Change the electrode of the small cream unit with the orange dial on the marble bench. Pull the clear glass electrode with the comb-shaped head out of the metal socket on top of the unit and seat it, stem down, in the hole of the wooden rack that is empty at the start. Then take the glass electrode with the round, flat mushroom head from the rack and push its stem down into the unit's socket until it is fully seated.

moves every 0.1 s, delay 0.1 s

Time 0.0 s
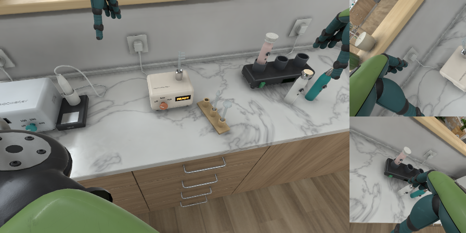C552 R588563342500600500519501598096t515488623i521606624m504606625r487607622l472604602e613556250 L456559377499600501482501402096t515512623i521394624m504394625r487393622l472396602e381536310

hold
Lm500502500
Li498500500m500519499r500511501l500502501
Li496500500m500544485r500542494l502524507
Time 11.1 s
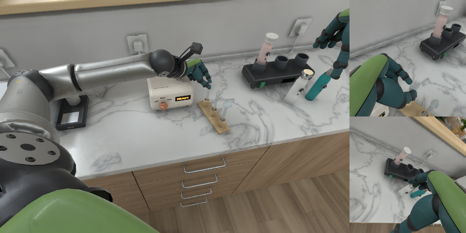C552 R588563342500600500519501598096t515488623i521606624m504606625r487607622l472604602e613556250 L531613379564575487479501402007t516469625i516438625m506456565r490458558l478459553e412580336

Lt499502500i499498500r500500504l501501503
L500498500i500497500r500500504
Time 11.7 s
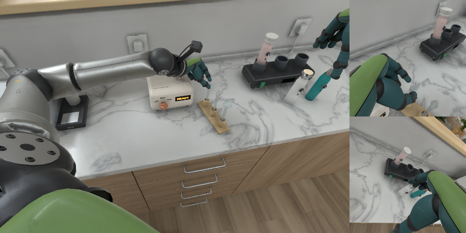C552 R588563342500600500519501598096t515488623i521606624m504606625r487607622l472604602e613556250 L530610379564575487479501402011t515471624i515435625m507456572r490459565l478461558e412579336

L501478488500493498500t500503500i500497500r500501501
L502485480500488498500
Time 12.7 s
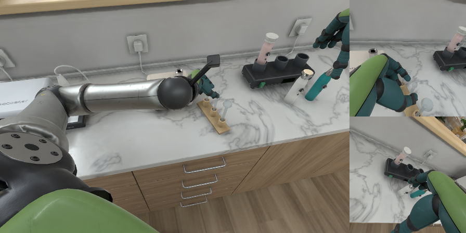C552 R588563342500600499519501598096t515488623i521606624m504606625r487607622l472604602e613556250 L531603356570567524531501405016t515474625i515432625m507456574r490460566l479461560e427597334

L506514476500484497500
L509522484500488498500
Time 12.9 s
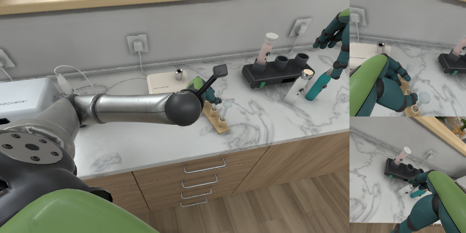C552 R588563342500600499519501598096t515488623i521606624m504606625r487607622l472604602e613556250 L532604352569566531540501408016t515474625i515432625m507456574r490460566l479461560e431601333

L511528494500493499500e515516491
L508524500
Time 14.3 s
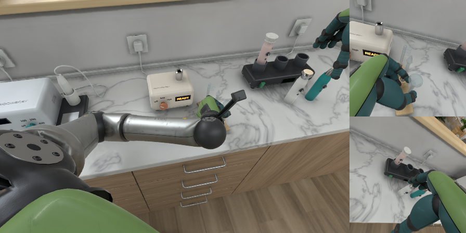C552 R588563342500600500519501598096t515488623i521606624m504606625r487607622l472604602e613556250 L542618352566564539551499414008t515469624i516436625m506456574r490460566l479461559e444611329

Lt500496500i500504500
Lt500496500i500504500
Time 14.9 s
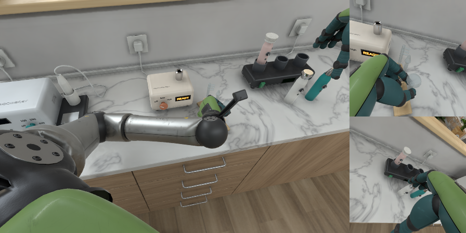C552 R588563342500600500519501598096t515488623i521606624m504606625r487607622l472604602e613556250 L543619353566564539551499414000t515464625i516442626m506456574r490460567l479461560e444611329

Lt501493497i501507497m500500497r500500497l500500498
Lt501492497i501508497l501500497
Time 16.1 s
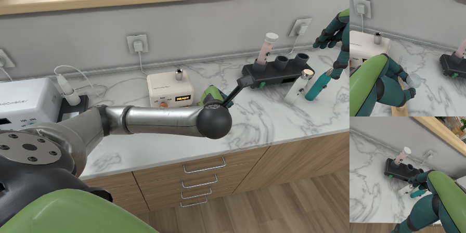C552 R588563342500600500519501598096t515488623i521606624m504606625r487607622l472604602e613556250 L543605352566564539551499414000t515463624i517443625m507456565r490459558l479460552e449607333

L499454502m500499498r500499499e517485514
L496451505500501500500e514481515
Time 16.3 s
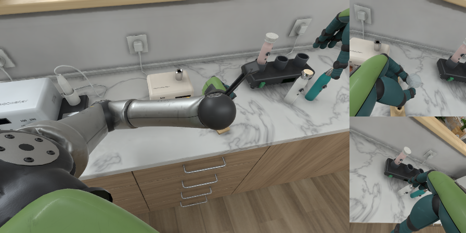C552 R588563342500600499519501598096t515488623i521606624m504606625r487607622l472604602e613556250 L542595353566564539551499414000t515463624i517443625m507456564r490459557l478459552e452604336

L485458516500504500500
L474472529500507500500r499499499l500499499
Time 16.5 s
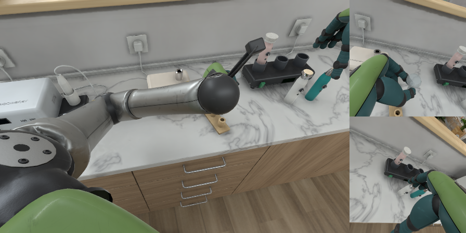C552 R588563342499600500519501598096t515488623i521606624m504606625r487607622l472604602e613556250 L540585356567564537549499413000t515463624i517443625m507455563r490459557l478459551e452599339

L465485537500509500500
L463496539500510500500e429479494
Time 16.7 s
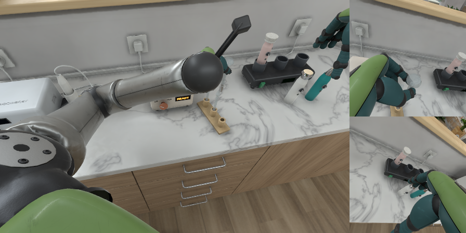C552 R588563342500600500519501598096t515488623i521606624m504606625r487607622l472604602e613556250 L533581364569565532543499410000t515463624i517443625m507455563r490458556l478458551e439596339

L462500540500510500500e425472489
L461501541500510499500e429467484
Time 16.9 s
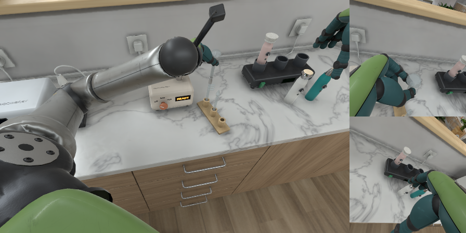C552 R588563342500600500519500598096t515488623i521606624m504606625r487607622l472604602e613556250 L525581372571565527536499407000t515463624i517443625m507455563r490458556l478458551e423590337

L461501541500510499500e436462480
L462502541501510499500e444457480
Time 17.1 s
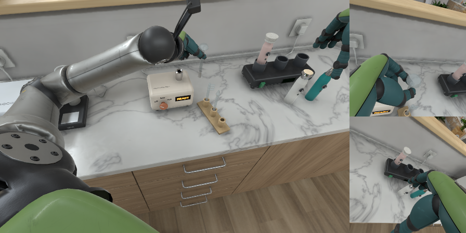C552 R588563342499600500519500598096t515488623i521606624m504606625r487607622l472604602e613556250 L516582381573565521528499404000t515463624i517443625m507455563r490458556l478458551e409582333

L466505536501509499500
L471509531500507500500
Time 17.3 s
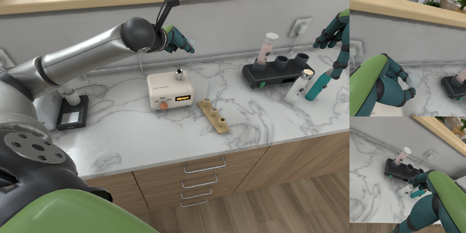C552 R588563342499600500519500598096t515488623i521606624m504606625r487607622l472604602e613556250 L509582389575564516521500402000t515463624i517443625m507455563r490458556l478458551e399573329

L481511520500504500500
L490512510500502500500t502491498r500499500
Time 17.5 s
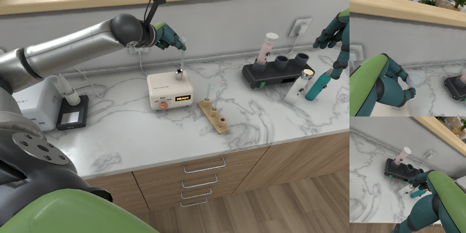C552 R588563342499600500519500598096t515488623i521606624m504606625r487607622l472604602e613556250 L505584393575564514518500402000t515463624i517443625m507455563r490458556l478458551e397569328

L496508503
hold
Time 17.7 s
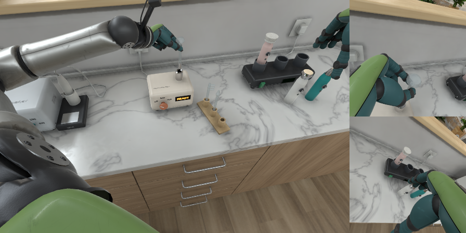C552 R588563342500600500519501598096t515488623i521606624m504606625r487607622l472604602e613556250 L504587394576564512517499401000t516463624i517443625m507455563r490457556l478458551e395566327

hold
hold
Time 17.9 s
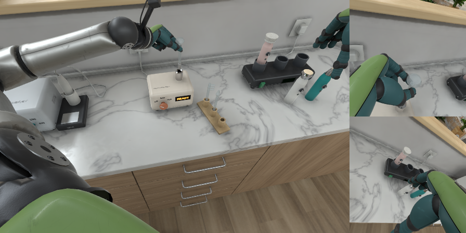C552 R588563342500600500519501598096t515488623i521606624m504606625r487607622l472604602e613556250 L504587394575564513517499401000t516463625i517443625m507455563r490457556l478458551e395566327

L500501501499500500500
L500503502497500500500
L499504501497500501500
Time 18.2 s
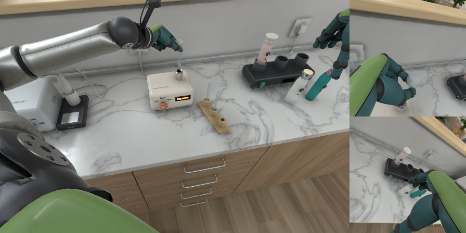C552 R588563342500600500519501598096t515488623i521606624m504606625r487607622l472604602e613556250 L504587394575564512517499401000t516463625i517443625m507455563r490457556l478458551e395566327

L499505500
L500505500499500500500
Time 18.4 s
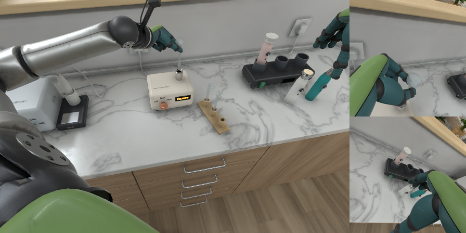C552 R588563342500600500519501598096t515488623i521606624m504606625r487607622l472604602e613556250 L504588394575565511517497402000t516463625i517443625m507455563r490457556l478458551e395567327

L500506500
L500505500
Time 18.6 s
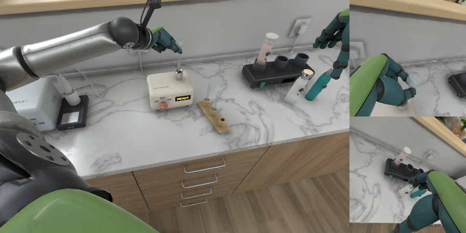C552 R588563342500600500519501598096t515488623i521606624m504606625r487607622l472604602e613556250 L504589395575565510517496402000t516463625i517443625m507455563r490457556l478458551e395567327

L500505500
L500505500
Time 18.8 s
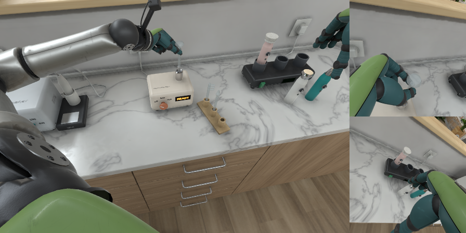C552 R588563342500600500519501598096t515488623i521606624m504606625r487607622l472604602e613556250 L503590394575565510517496402000t516463625i517443625m507455563r490457556l478458551e395568327

L500505500
L500505500
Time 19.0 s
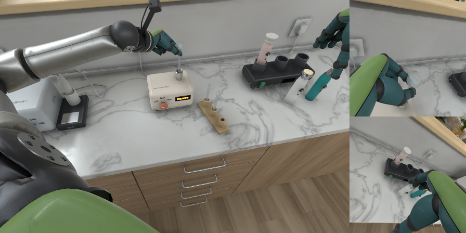C552 R588563342500600500519501598096t515488623i521606624m504606625r487607622l472604602e613556250 L503591394575565510517496402000t516463625i517443625m507455563r490457556l478458551e395568327

L500505500
L500505500
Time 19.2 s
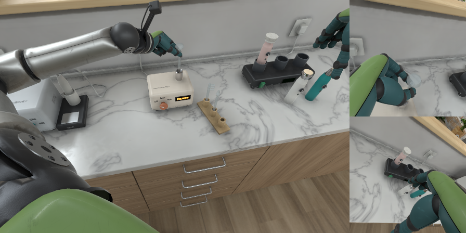C552 R588563342500600500519501598096t515488623i521606624m504606625r487607622l472604602e613556250 L503592394575565510517496402000t516463625i517443625m507455563r490457556l478458551e395568327

L500505500
L500505500
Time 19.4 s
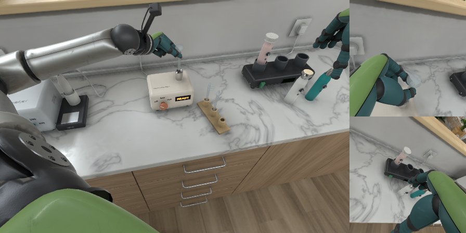C552 R588563342500600500519501598096t515488623i521606624m504606625r487607622l472604602e613556250 L503594394575565510517496402000t516463625i517443625m507455563r490457556l478458551e395569326

L500505500
L500505500
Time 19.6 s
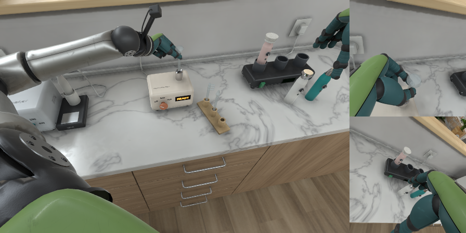C552 R588563342500600500519501598096t515488623i521606624m504606625r487607622l472604602e613556250 L503595395575565510517496402000t516463625i517443625m507455563r490457556l478458551e395569326

L500505500
L500505500
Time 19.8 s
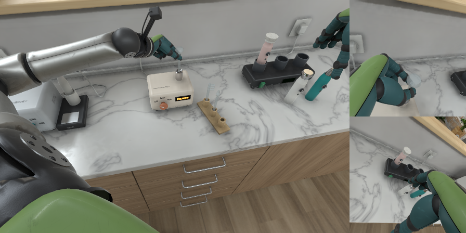C552 R588563342500600500519501598096t515488623i521606624m504606625r487607622l472604602e613556250 L503595395575565510517496402000t516463625i517443625m507455563r490457556l478458551e395569326

L500505500
L500504500
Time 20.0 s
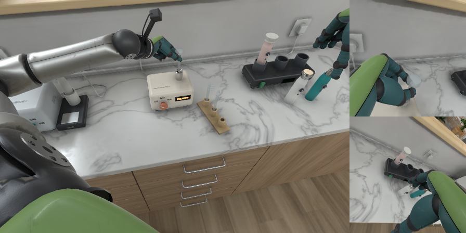C552 R588563342500600500519501598096t515488623i521606624m504606625r487607622l472604602e613556250 L503597394575565510517496402000t516463625i517443625m507455563r490457556l478458551e395570326

L500500500
hold
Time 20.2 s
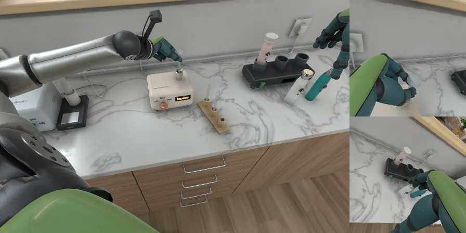C552 R588563342500600500519501598096t515488623i521606624m504606625r487607622l472604602e613556250 L503597395575565510517496402000t517463625i517443625m507455563r490457556l478458551e395570326

hold
hold
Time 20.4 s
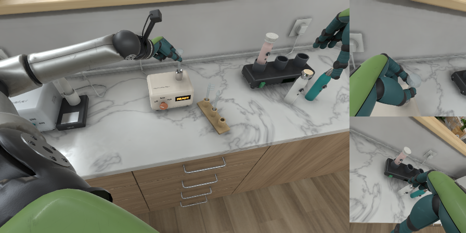C552 R588563342500600500519501598096t515488623i521606624m504606625r487607622l472604602e613556250 L503597394575565510517496402000t516463624i516442625m507455563r490457556l478458551e395570326

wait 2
Lt502492497i500507498
Lt501496499i500504499
Lt500501500i501500500
Li501499500
Lt500502500i500498500
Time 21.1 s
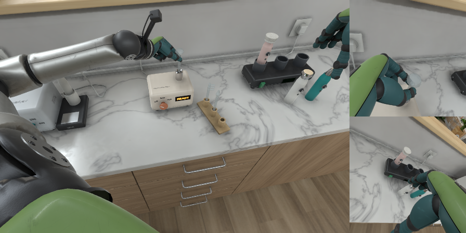C552 R588563342500600500519501598096t515488623i521606624m504606625r487607622l472604602e613556250 L503597394575565510517496402001t516464625i517442626m507455563r490457556l478458551e395570326

Lt500502500i499498500
Lt500503500i499497500
Lt500504500m500500502r500501502l500501501
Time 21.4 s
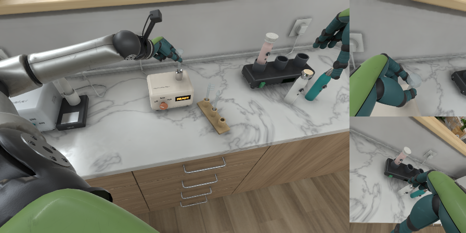C552 R588563342500600500519501598096t515488623i521606624m504606625r487607622l472604602e613556250 L503597394575565510517496402003t516465625i517440626m507455563r490457556l478458551e395570326

Lt499503500m500502504r500502504l500502504
Li499499500m500503506r500501503l501503504
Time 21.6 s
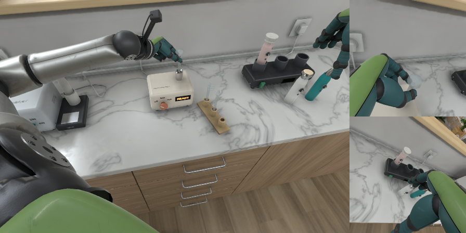C552 R588563342500600500519501598096t515488623i521606624m504606625r487607622l472604602e613556250 L503597394575565510517496402006t516468625i516438626m507455564r490458557l478459551e395570326

Lt499500500i499500500m500500505r500501506l501501505
L499499500t499505500i499495500m500500504
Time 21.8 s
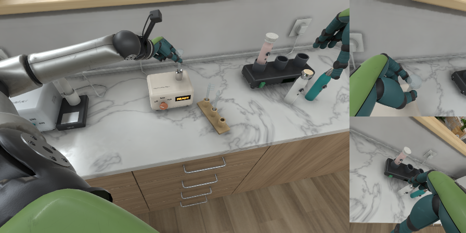C552 R588563342500600500519501598096t515488623i521606624m504606625r487607622l472604602e613556250 L503597394575565510517496402006t515469625i516438626m507457568r490459559l478461554e395570326

L497499500r500501505l501500502
L492497499m500500502l500500502
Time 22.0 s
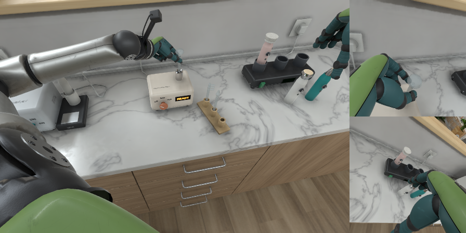C552 R588563342500600500519501598096t515488623i521606624m504606625r487607622l472604602e613556250 L503597394575565510517496402008t515470625i515437626m507457569r490459563l478461556e395570326

L487495498m499500502r500500502
L481492497m499500502l500500502
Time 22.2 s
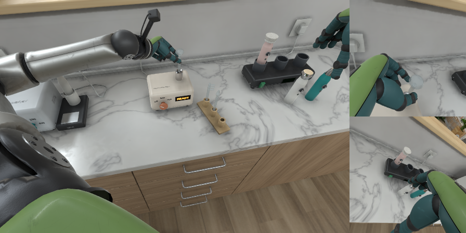C552 R588563342500600500519501598096t515488623i521606624m504606625r487607622l472604602e613556250 L502596394575565510517496402013t515473625i515433626m507457571r490460565l479461557e394567325

L477489496m500500502r500500501e491419492
L474484489m500500502e495413485
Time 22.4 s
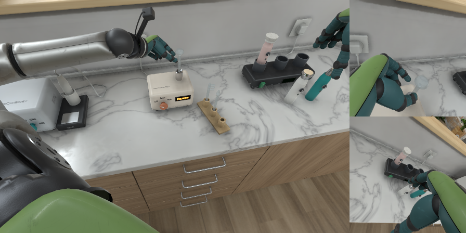C552 R588563342500600500519501598096t515488623i521606624m504606625r487607622l472604602e613556250 L498595394575565510517496402014t515474625i515433626m506457572r490460565l478461558e391556324

L471479481e495425474
L472478476e493444468
